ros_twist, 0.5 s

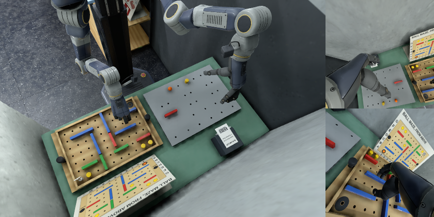R 459 -202 111, 0 -5 -100, 99 -11 0, 41, tips 15 19 125, 23 74 125, 7 74 125, -10 41 66, -21 39 60. L 648 97 464, -30 -29 -91, -93 -13 35, 96, tips 15 12 123, 21 -106 124, 4 -106 125, -13 -107 122, -28 -104 102. Base. Camera 808 -269 1035, -29 26 -92, 50 86 8

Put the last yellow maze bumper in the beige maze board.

right_twist: {linear: {x: -0.029, y: 0.245, z: 0.000}, angular: {x: 0.02, y: 0.00, z: 0.64}}
right_gripper: {position: 0.041}
right_thumb: {thumb_x: 0.000, thumb_y: 0.000, thumb_z: 0.000}
right_index: {index_x: 0.000, index_y: 0.000, index_z: 0.000}
right_middle: {middle_x: 0.000, middle_y: 0.000, middle_z: 0.000}
right_ring: {ring_x: 0.000, ring_y: 0.000, ring_z: 0.000}
right_little: {little_x: 0.000, little_y: 0.000, little_z: 0.000}
left_twist: {linear: {x: 0.000, y: 0.001, z: 0.000}, angular: {x: 0.00, y: 0.00, z: 0.00}}
left_gripper: {position: 0.096}
left_thumb: {thumb_x: 0.000, thumb_y: 0.000, thumb_z: 0.000}
left_index: {index_x: 0.000, index_y: 0.000, index_z: 0.000}
left_middle: {middle_x: 0.000, middle_y: 0.000, middle_z: 0.000}
left_ring: {ring_x: 0.000, ring_y: 0.000, ring_z: 0.000}
left_little: {little_x: 0.000, little_y: 0.000, little_z: 0.000}
cmd_vel: {linear: {x: 0.000, y: 0.000}, angular: {z: 0.000}}
